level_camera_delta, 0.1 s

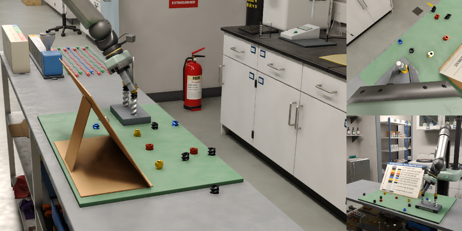R -128 523 1867, 50 85 -17, -33 0 -94, 22. Base. Camera 661, 0 32 95, 100 -1 0

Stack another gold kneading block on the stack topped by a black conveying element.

R500500500500500500513 B500500500
